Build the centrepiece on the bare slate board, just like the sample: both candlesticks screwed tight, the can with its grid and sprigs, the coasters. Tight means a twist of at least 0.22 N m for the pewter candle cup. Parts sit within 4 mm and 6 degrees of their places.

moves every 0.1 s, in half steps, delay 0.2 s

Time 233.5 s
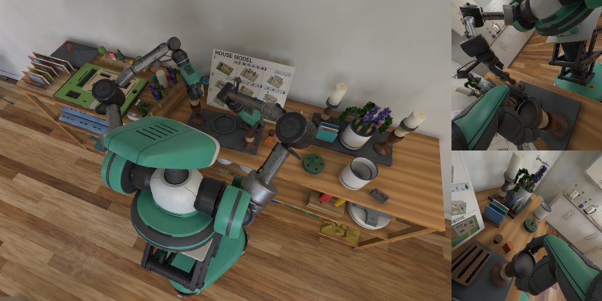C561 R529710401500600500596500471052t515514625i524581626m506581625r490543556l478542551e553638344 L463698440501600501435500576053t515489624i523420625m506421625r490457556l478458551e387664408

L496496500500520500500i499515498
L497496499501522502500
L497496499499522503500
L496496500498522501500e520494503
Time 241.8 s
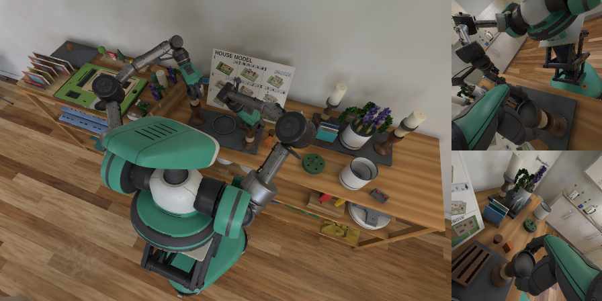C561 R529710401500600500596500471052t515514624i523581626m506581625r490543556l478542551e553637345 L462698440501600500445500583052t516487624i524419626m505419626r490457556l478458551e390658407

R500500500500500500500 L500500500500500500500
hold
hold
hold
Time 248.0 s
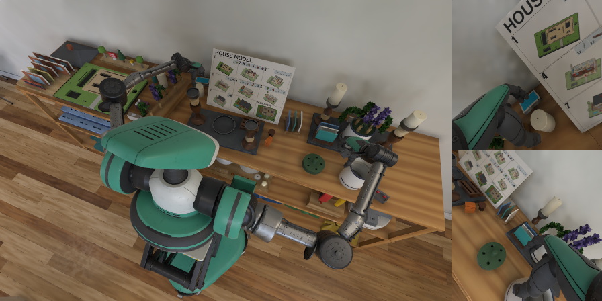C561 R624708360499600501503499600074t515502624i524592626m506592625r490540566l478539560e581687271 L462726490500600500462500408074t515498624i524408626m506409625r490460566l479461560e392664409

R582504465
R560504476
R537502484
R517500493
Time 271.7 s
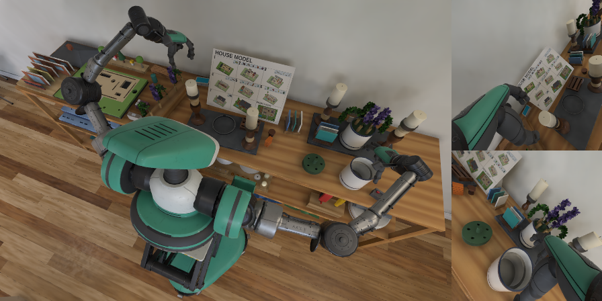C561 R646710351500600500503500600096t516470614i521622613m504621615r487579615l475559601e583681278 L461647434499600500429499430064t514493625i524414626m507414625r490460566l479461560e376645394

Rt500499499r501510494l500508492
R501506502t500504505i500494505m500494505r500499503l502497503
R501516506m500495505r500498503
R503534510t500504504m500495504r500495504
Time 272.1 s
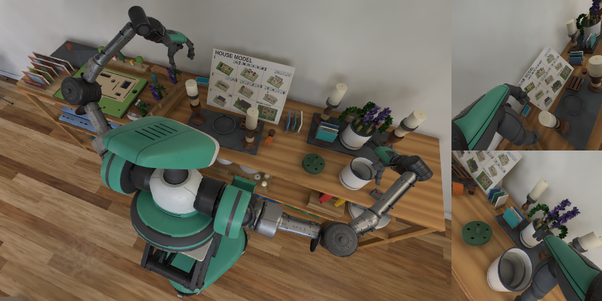C561 R646710351500600500503500600096t515464607i521630607m504630608r488626607l469624585e583680278 L461647434499600500429499430064t514493625i524414626m507414625r490460566l479461560e376645394

R504550511t500504503i500496503m500496503
R503556510i500498501m500498500r500499501
R501556506t500500499i500498501m500498501
R499546503500500500500t500501500i500499501
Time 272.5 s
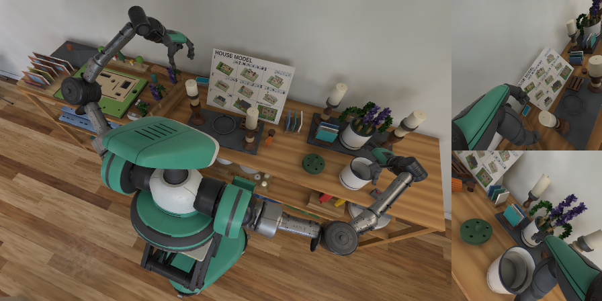C561 R646717352500600500503500600096t515469612i521623612m504624614r488624611l471619590e584681278 L461647434499600500429499430064t514493625i524414626m507414625r490460566l479461560e376645394

R500532500t500508504i500495503m500497502
R500518500t500502502i500501500m500501500
Rt500506503i500497501m500498501
Rt500497498i500503499m500501500
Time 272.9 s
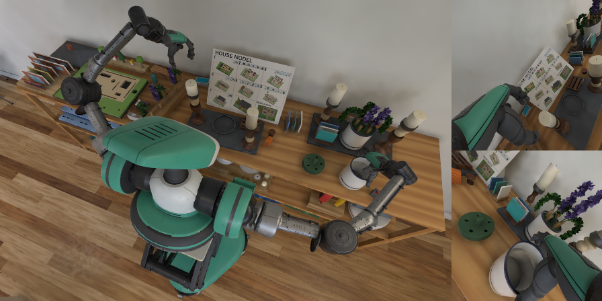C561 R646726353500600500503500600096t515472613i521621614m504622615r488623611l471619590e584682278 L461647434499600500429499430064t514493625i524414626m507414625r490460566l479461560e376645394

Rt500497498
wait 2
Rt501502501i500495503m500497502r500496502l500499501
Rt501504503i500493505m500495504r500494504l501498503
Ri500493505
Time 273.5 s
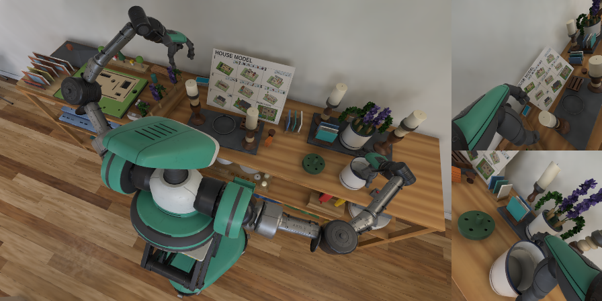C561 R646727353500600500503500600096t514472613i521622614m504622615r488623611l471619590e583682278 L461647434499600500429499430064t514493625i524414626m507414625r490460566l479461560e376645394

Rt500504503i500494504m500495504r500496503l501496504
Ri500493504m500494503r500495503l500495505
Ri500493504m500494503r500495503l500495504
Rt500503501i500498501m500494503r500496503l500495504
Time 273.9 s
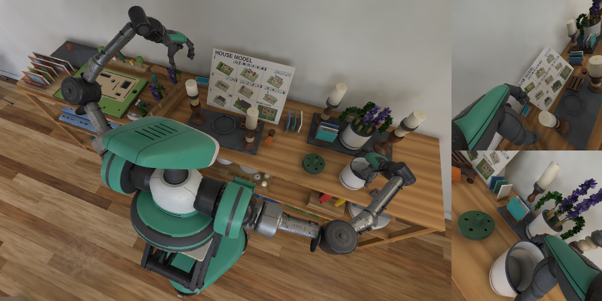C561 R646727353500600500503500600096t515476617i521614620m504616620r488617616l472615594e583682278 L461647434499600500429499430064t514493625i524414626m507414625r490460566l479461560e376645394

Rt500500499r500496503l500496503
Rt500498498m500496502r500496503l500495503
Rm500496502r500494503l500496503
Rt500498499m500496502r499494502l500496503
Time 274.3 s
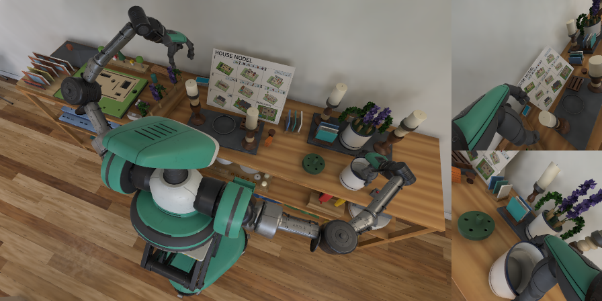C561 R646727353500600500503500600096t515478617i521612621m504609624r488611620l472609599e584682278 L461647434499600500429499430064t514493625i524414626m507414625r490460566l479461560e376645394

Rm500496501r499494501l500497502
Rm500495500r500495500l500496503
Rr500496500
Rt500505502i500496502m500499500r500500499
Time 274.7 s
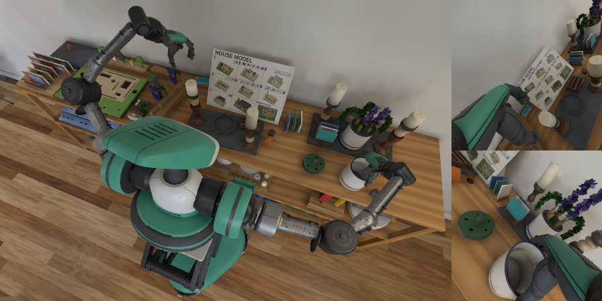C561 R646727353500600500503500600096t515476616i521612621m504605625r487604622l472604602e583682278 L461647434499600500429499430064t514493625i524414626m507414625r490460566l479461560e376645394

Rt500514505i500491503m500497500r500501500
Rt500522507i500486504m500494501
Rt500521506i500486504m500491501
R500500500500500500500t500517505i499486504m500488501
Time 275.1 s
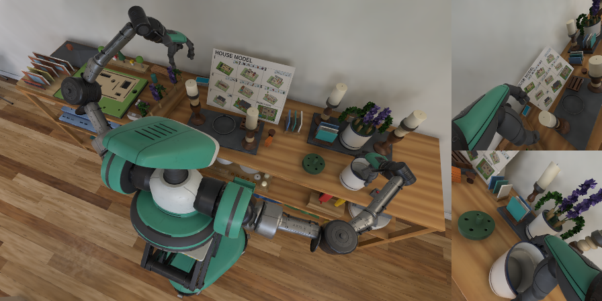C561 R646727353500600500503500600096t515481618i521610622m504605625r487603622l472600605e583682278 L461647433499600500429500430064t514493625i524414626m507414625r490460566l479461560e376645394

R500492500i499485504m500487501r500499500
R497480499
R487456498
R472436495502502499500r500496501 L497498499
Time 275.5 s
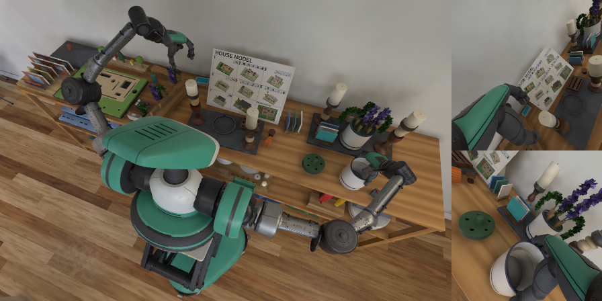C561 R646726353500600499503501600096t515482619i521609622m504606625r487603622l472600605e584681278 L461647434499600500429499430064t514493625i524414626m507414625r490460566l479461560e376645394

R450422489502504499500e485526469
R431420484500506500500
R418420482500506500500
R413422480500508500500t499516505
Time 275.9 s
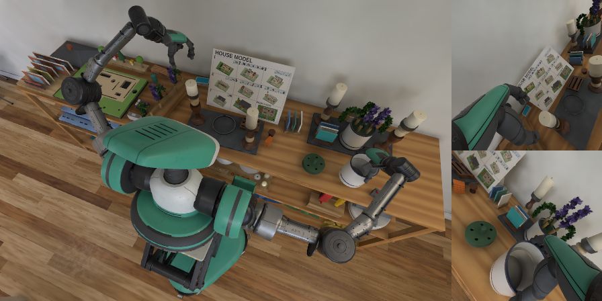C561 R639714352500600500505500600096t516482619i521608622m504606625r487602622l472600605e582684274 L461647434499600500429499430064t514493625i524414626m507414625r490460566l479461560e376645394

R409422480500508500500
R409422480498508501500
R409422480499506503500
R410420482499506503500t499517505i499490503m501489501r501499500
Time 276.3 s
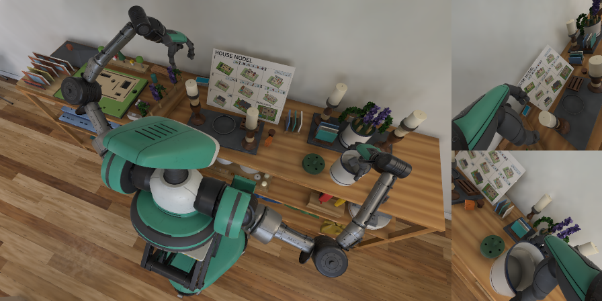C561 R621698348501600500511500599096t515481618i521607622m504605625r487601622l472600604e578691266 L461647434499600500429499430064t514493625i524414626m507414625r490460566l479461560e376645394

R409422480499506503500
R408424483500506500500e502484499
R406434489498506501500t501515503i500494502m500498500r500498500l500499500e503478498
R405444498499506503500t501511501i500495502m499499499l500499501e508474509
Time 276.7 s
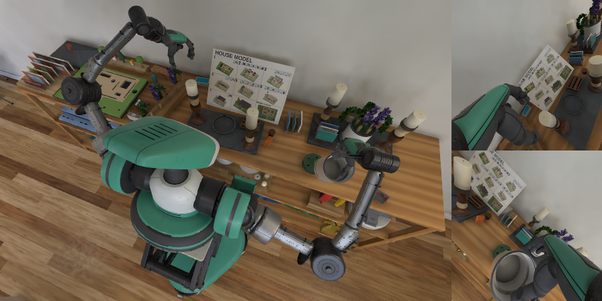C561 R603682344501600500516500599087t514494623i520598625m505595626r488600622l472600604e577691265 L461647434499600500429499430064t514493625i524414626m507414625r490460566l479461560e376645394

R420466508499506503500t501478493i501498499m499497499r499497499l500496502
R458484510t500477495i501501499r499497499l500495502
Rt500487499m500495500r500497499l500497501
Rt500498500i500497499m500495500r500495500l500497501
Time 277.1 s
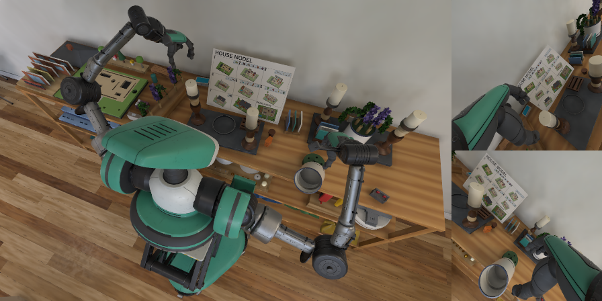C561 R586672344501600500521500598086t515491622i521593626m504592625r488597622l472597606e578687265 L460647434499600500429499430064t514493625i524414626m507414625r490460566l479461560e376644394

R500500500500500500500t500502501i500497500m500495500r500494500l500496502
Rt500505502i500496500m500495500r500494500l500490502
Rt500506502i500495500m500495500r500495500
Ri500496500m500495500r500494500l500494500
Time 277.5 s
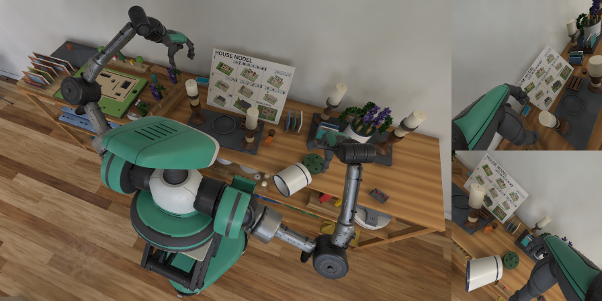C561 R585672344501600500521500598089t515484621i521591626m504587625r487591621l472592608e578687266 L461647434499600500429499430064t514493625i524414626m507414625r490460566l479461560e376645394

Rt500504501i500496500m500495500r500495500l500496500 L500500500
Rt500506501i500496500m500495500r500495500l500495500
Rt500508501i500496500m500495500r500495500l500495500
Rt500507501i500496500m500495500r500495500l500495500
